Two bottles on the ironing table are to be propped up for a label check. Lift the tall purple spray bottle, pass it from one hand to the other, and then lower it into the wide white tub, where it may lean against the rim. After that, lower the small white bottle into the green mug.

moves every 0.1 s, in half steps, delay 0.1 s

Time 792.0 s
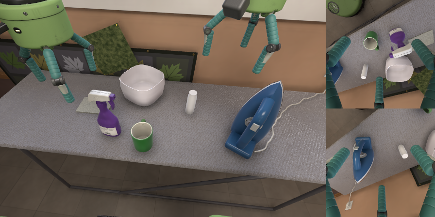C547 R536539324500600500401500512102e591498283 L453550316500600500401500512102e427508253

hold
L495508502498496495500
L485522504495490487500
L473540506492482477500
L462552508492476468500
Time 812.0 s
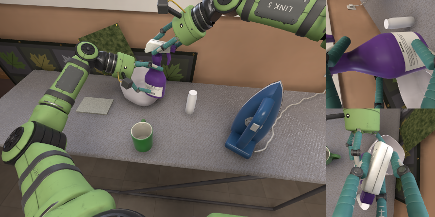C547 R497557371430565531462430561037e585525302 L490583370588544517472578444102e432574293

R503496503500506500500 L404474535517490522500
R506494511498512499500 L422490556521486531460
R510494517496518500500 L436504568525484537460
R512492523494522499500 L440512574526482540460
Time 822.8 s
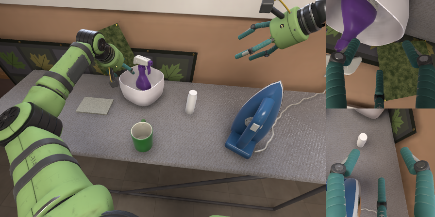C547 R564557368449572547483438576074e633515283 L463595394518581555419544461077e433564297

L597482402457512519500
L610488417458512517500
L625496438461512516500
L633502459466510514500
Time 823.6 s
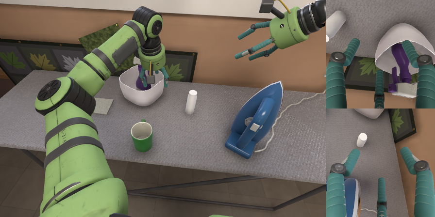C547 R564557368449572547483438576074e633514283 L501593375507598517410513459077e458558315

L636520513481506509500
L635522515481506509500
L625530513483506508500
L607540509486504507500
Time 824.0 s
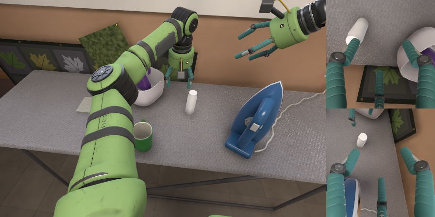C547 R564557368449572547483438576074e633514283 L520596377503600507408505461077e477556320

L569550506
L535552504
L510540502
hold
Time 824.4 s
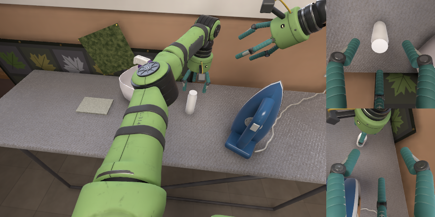C547 R564557367449572547483438576074e633514283 L535604378499600500407499462077e497556320

hold
L500502500500500500500
L500500500
hold
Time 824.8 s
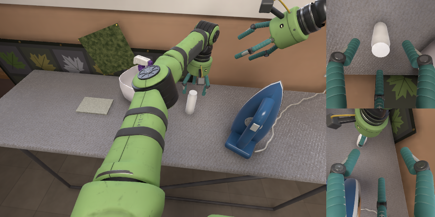C547 R564557368449572547483438576074e633514283 L534606378500600501407500462077e497557320

hold
L497518501
L497534501498502499500
L498542499
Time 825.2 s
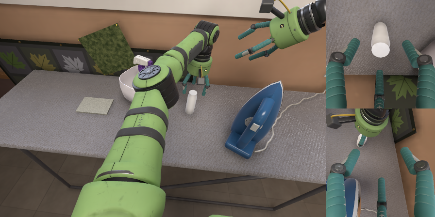C547 R564557368449572547483438576074e633514283 L534607378500600500407500463077e497558320

L500538500
L500524500
hold
hold
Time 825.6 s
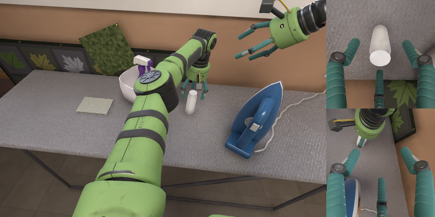C547 R564557368449572547483438576074e633514283 L534613378500600499407500463077e497560320

L500500500501500498460
L500500500501500498460
L500500500500500500460
L500500500500500500460
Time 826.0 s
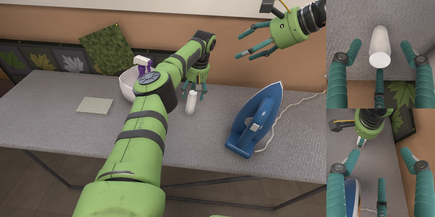C547 R564557367449572547483438576074e633514283 L534613378500600500407500463063e496561320

L500500500500500500460
hold
hold
hold
hold
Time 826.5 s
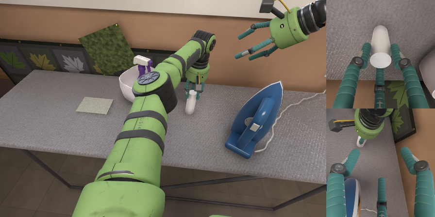C547 R564557368449572547483438576074e633514283 L534613378500600500407500463038e496561320

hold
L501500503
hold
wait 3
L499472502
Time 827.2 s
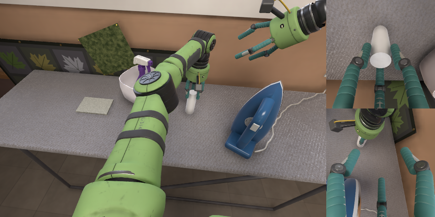C547 R564557368449572547483438576074e633514283 L534613379500600500407500463038e497561320

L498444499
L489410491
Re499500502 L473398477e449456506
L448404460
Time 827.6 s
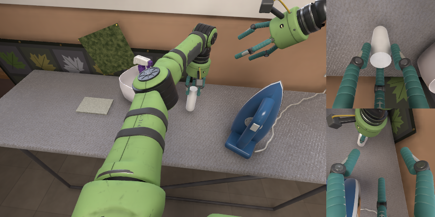C547 R564557368449572547483438576074e633514283 L534606379500600500407500463040e496557320

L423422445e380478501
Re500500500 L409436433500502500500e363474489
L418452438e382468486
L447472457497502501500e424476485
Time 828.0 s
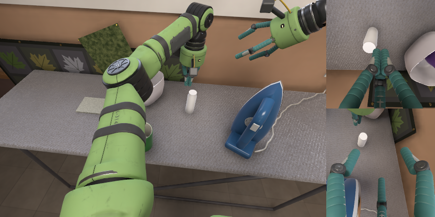C547 R564557368449572547483438576074e633514283 L524592371500600501407501464002e478553320

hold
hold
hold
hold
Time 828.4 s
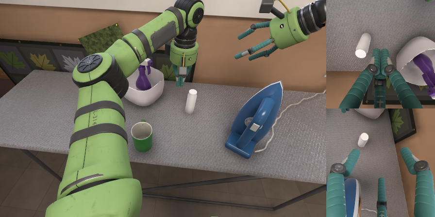C547 R564557367449572547483438576074e633514283 L517588366500600500407500464002e469550318

hold
L518510514500500500540
L543522532500500500540
L568536553500500500540
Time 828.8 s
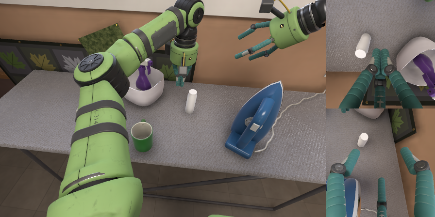C547 R564557367449572547483438576074e633514283 L518589367500600500407500464006e473550319

L583546564500498500540
L578558562502498501539
L563566551
L537566531
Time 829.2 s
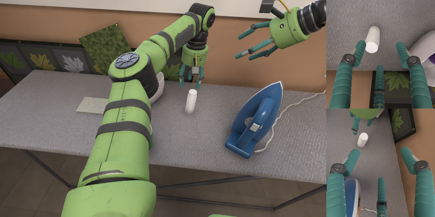C547 R564557368449572547483438576074e633514283 L531597377500600499407500464074e493551320

L517560516
L504542506
hold
hold
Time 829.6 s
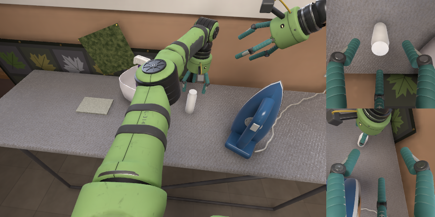C547 R564557367449572547483438576074e633514283 L534605379500600500407500463077e498554320

hold
hold
hold
L499518502
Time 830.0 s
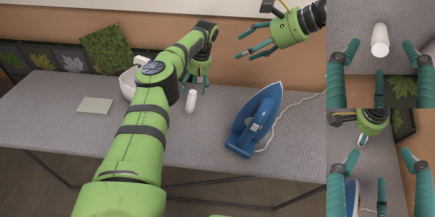C547 R564557367449572547483438576074e633514283 L534606379500600500407500464077e498554320

L501534503
L501544503
L502538501
L502526501
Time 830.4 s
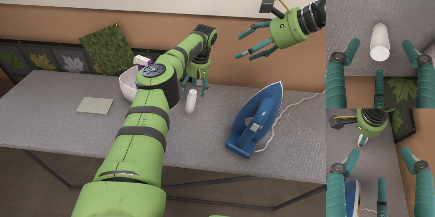C547 R564557368449572547483438576074e633514283 L534611380500600500407500463077e498557320

hold
hold
L500500500498500499460
L500500500498500499460
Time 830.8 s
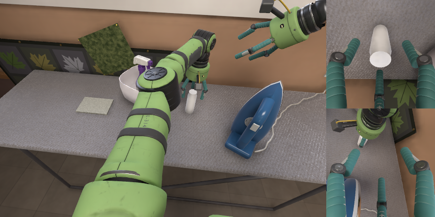C547 R564557368449572547483438576074e633514283 L534613380500600500407500463077e499558320

L500500500500500500460
L500500500500500500460
L498500499500500500460
L498502499500500500490
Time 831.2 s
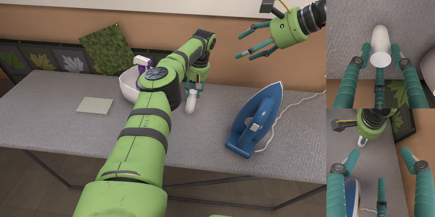C547 R564557367449572547483438576074e633514283 L534613380500600500407500464039e499558320

L500502500500500500490
L500502500500500500490
hold
hold
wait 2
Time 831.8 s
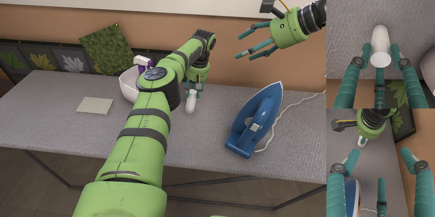C547 R564557367449572547483438576074e633514283 L534613380500600500407500464038e499558320

L500472500
L496444498
L481412489
L461400474e425456507
L436404457
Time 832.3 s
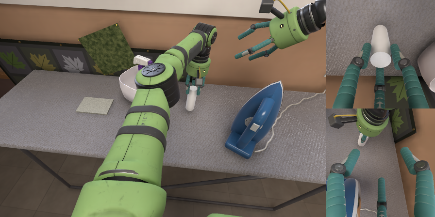C547 R564557368449572547483438576074e633514283 L533604379500600500407500464038e493553320

L417416445
L408426436
L404432435e374468478
L404438430e373456465
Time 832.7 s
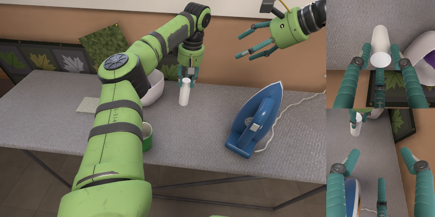C547 R564557368449572547483438576074e633514283 L520590371501600501407501464038e472549319

L404448424e376454455
L404462415e378458445
L404476409e383474439
L407492403
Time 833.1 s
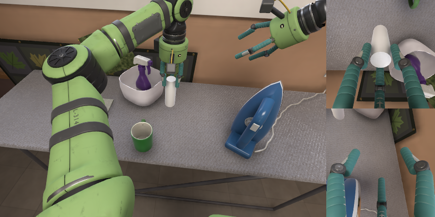C547 R564557368449572547483438576074e633514283 L504582358500600501407501464038e452542311

L411504403
L419512406497498501500
L426514414
L440514426
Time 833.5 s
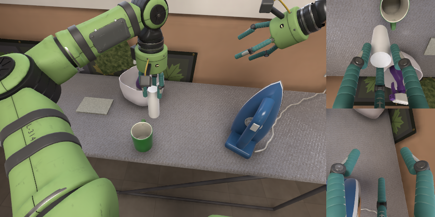C547 R564557368449572547483438576074e633514283 L490583343500600501407500463038e435544299

L453512443
L471508466
L486504483
hold
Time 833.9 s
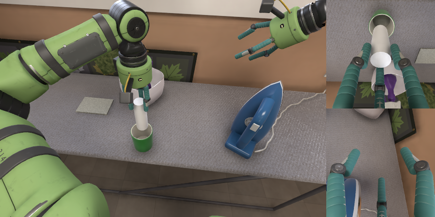C547 R564557367449572547483438576074e633514283 L482584334500600500407500463038e429546293

hold
hold
hold
L500528500
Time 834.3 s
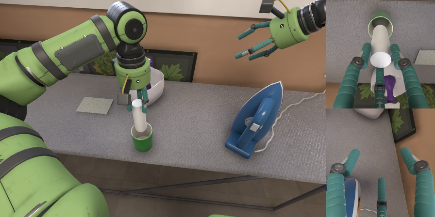C547 R564557368449572547483438576074e633514283 L482584333500600500407500463038e429546293

L500560500
L500594500
L500608500502500501500e488532488
L500606500e492530492
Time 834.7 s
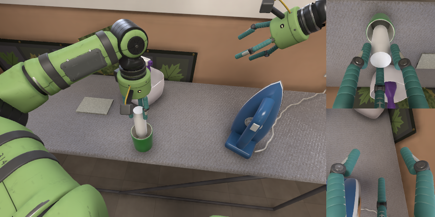C547 R564557368449572547483438576074e633514283 L482595334500600500407500463038e428549292

L501594498e493524495
L501570498
L501548498
L500526500
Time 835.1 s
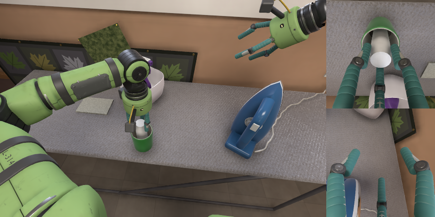C547 R564557368449572547483438576074e633514283 L482609333499600500407500463038e427553291

hold
hold
hold
L500502500500500500528
hold
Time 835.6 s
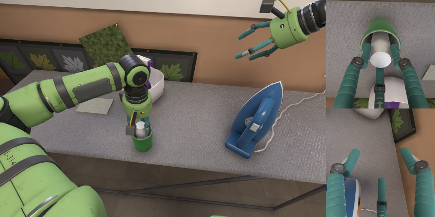C547 R564557367449572547483438576074e633514283 L482611333499600501407500463038e427554291

hold
hold
hold
hold
L500486500
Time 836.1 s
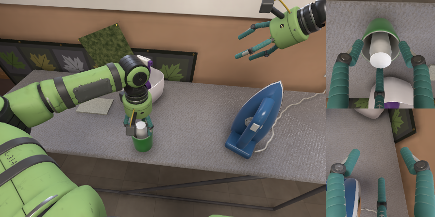C547 R564557368449572547483438576074e633514283 L482612333499600501407500463066e427554291

L500460500
L501430498
L502404494
L503398482
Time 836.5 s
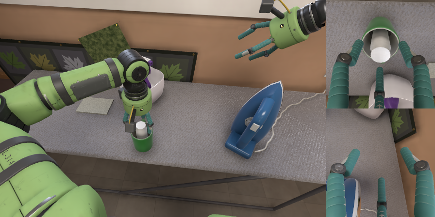C547 R564557368449572547483438576074e633514283 L482607333499600501407500463066e427553291

L503406462
L502426449
L501446446
L500466459
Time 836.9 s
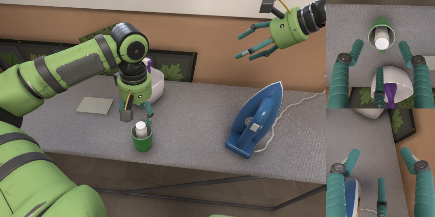C547 R564557368449572547483438576074e633514283 L483591329500600501407500463066e426548290

hold
hold
hold
L500500500
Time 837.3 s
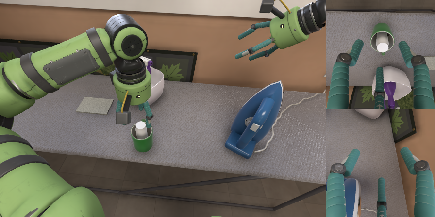C547 R564557367449572547483438576074e633514283 L483587323499600501407500463066e425547288

hold
hold
hold
hold
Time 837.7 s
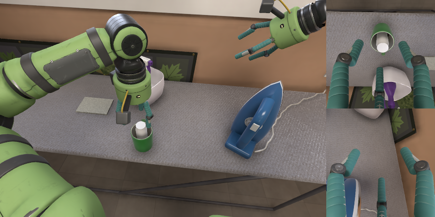C547 R564557367449572547483438576074e633514283 L483587323499600501407500463066e425547288

hold
hold
hold
hold
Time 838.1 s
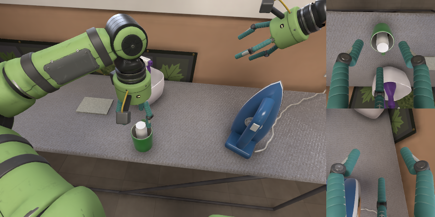C547 R564557368449572547483438576074e633514283 L483587323499600501407500463066e425547288

hold
hold
hold
hold
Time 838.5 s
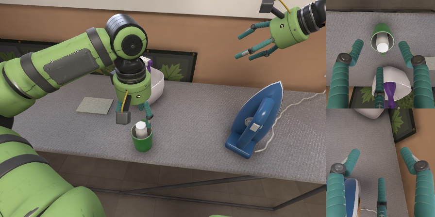C547 R564557367449572547483438576074e633514283 L483587323499600501407500463066e425547288

done
